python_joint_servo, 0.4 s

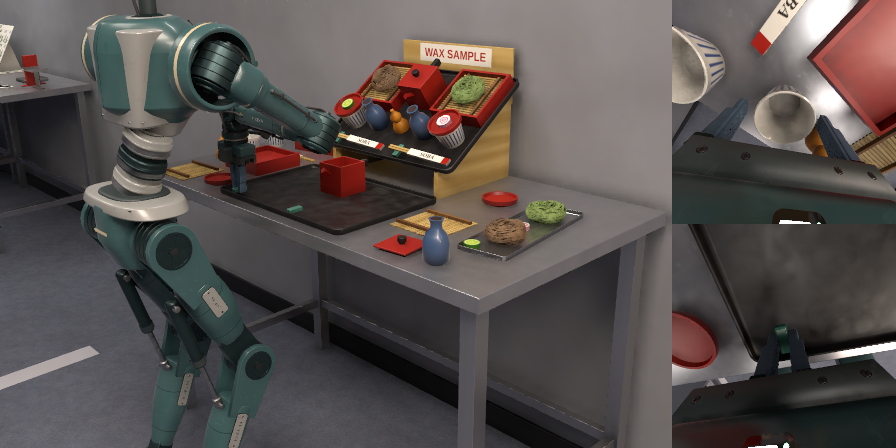R joints 55 5 -90 107 -124 96 100, 271 64 21, 0 1 -100, 0 -100 -1, 15. L joints 73 50 -85 64 83 -79 -46, 543 403 52, -1 0 -100, -87 -49 0, 96. Torso joints 427. Base. Camera -827 -1615 606, 61 72 -33, 75 -66 -3
right.servo_j([0.964, 0.085, -1.571, 1.860, -2.170, 1.680, 1.741])
right.gripper.move(0.015)
left.servo_j([1.277, 0.878, -1.479, 1.121, 1.457, -1.374, -0.807])
left.gripper.move(0.096)
torso.move(0.427)
base.move(0.000, 0.000, 0.000)

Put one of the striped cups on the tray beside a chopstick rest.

right.servo_j([0.962, 0.079, -1.577, 1.851, -2.174, 1.678, 1.739])
right.gripper.move(0.028)
left.servo_j([1.270, 0.874, -1.479, 1.115, 1.456, -1.367, -0.808])
left.gripper.move(0.069)
